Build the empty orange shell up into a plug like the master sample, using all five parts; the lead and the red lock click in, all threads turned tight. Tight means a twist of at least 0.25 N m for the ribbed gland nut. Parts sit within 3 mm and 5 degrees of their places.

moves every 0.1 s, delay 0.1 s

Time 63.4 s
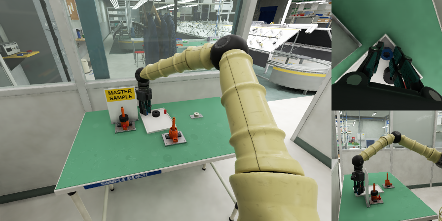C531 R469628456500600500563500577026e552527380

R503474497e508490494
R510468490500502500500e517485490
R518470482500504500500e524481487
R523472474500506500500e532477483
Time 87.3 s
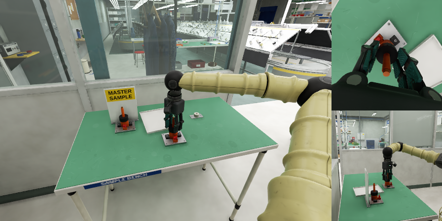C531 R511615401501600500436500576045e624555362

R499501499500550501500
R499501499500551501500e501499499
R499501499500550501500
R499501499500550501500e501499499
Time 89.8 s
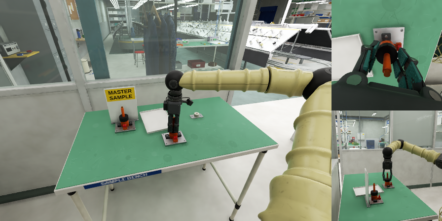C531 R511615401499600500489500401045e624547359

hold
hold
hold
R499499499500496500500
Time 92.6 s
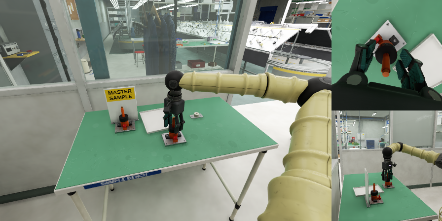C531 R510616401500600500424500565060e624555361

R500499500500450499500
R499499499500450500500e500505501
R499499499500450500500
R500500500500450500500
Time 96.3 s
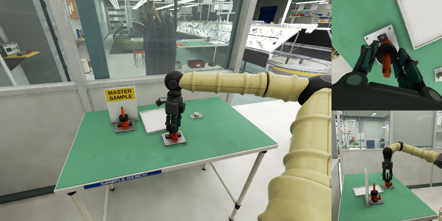C531 R511616401500600500550500586046e624553361

R498500500500550501500e501498499
R498500500500550501500
R499500500500550501500e499500500
R499500500500550501500
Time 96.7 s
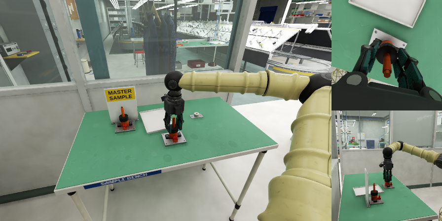C531 R511616401501600500596499527046e623551361

R499500500500549501500
R499500500500549501500e500498499
R499500500500550501500
R499500500500550501500
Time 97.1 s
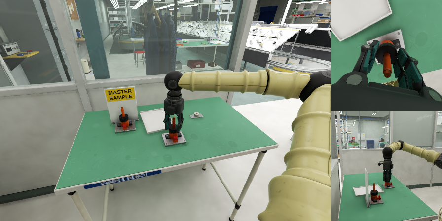C531 R511616401501600500589499453046e623550361

R499500500500549501500e501498499
R499500500501550501500
R499500500501550501500e500498499
R499500500501546500500
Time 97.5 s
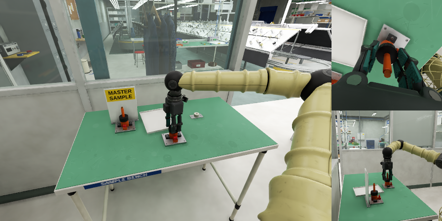C531 R511616401500600500532499405046e623548360

R499500500501528500500
R499500500501510500500
hold
hold
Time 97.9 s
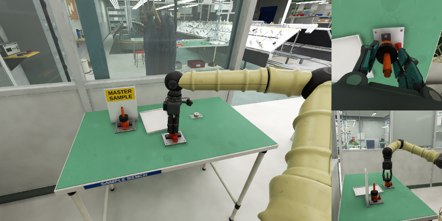C531 R511616401500600500488500401046e623547360

R499500499
R500500499501500500514
hold
hold
R500499500500499500500
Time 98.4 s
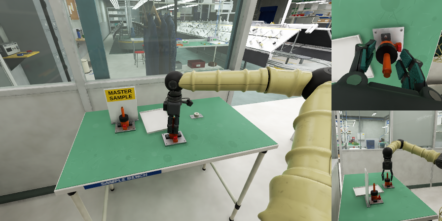C531 R511616401500600500487500401060e623547360

R500500500500496500500
R499500499500479500500e501505501
R499500499500460500500
R500499500500451500500
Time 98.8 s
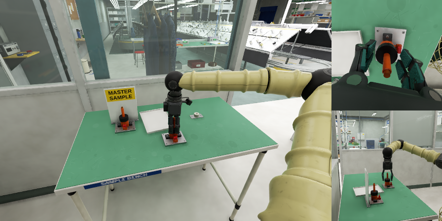C531 R511616401500600500510500400060e623548360

R500499500500450500500e501505501
R499499499501450500500
R499500499501451500500
R499499500500451500500e500504501
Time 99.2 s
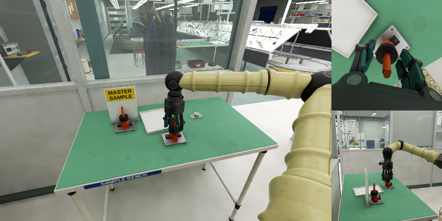C531 R511616401500600500576500435060e624550360

R499499500500451499500
R500500500500450499500
R500500499500450500500e501505501
R500500499500450500500
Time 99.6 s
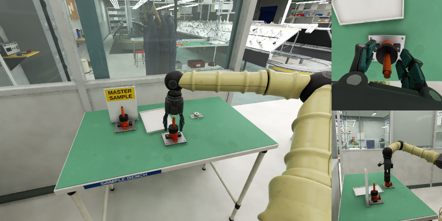C531 R511616401500600500600500505060e624550360

R500500500500450500500
R499499500501451500500e501505501
R499499499501451500500
R500500499500451500500
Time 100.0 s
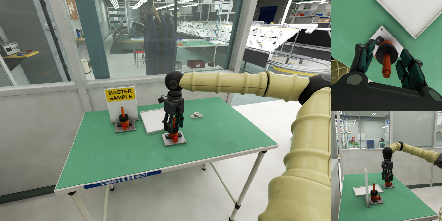C531 R511616401500600500569500573060e624553361

R499500500500450500500
R499499500500450500500e500504501
R500499499501450500500
R500500499501450500500
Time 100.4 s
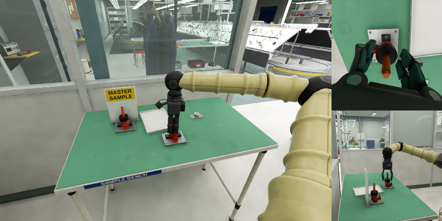C531 R511616401500600500500500600060e624554361

R499500500500450499500e499503502
R499500500500450499500
R500500500500450500500
R500499499500450500500
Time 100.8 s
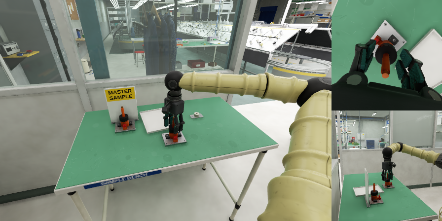C531 R511616401500600500430500572060e624555361

R499499499500451500500
R499500499500451500500e501505501
R500500500501450500500
R500500500501450500500
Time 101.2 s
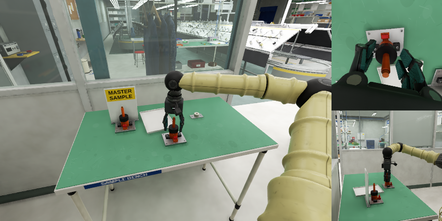C531 R511616401500600500400500504060e624556362

R499499499500451500500
R499499499500451500500e500505501
R500499500500450500500
R500500500500450500500
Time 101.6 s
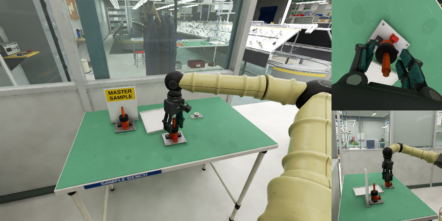C531 R511616401500600500425500434060e624557362

R499500500500462500500
R499500499500481500500
hold
hold
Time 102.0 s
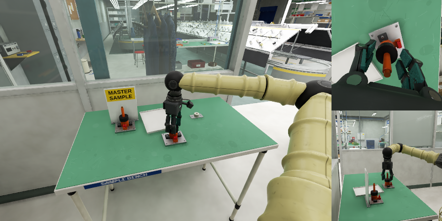C531 R510616401500600500461500408060e624558362

R500499500500501500473
hold
hold
hold
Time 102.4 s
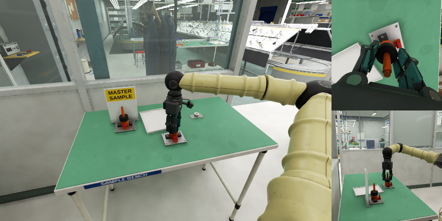C531 R511616401500600500461499408046e624558362

hold
hold
R500500500501511500500
R500500500501532500500
R500500500500546500500e500500500
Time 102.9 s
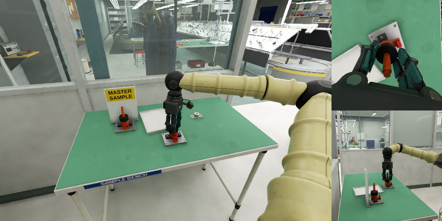C531 R511616401500600500448500414046e625558362

R499500500500549500500
R499500499500549500500
R499500499500550500500
R500500499499550500500e500500500
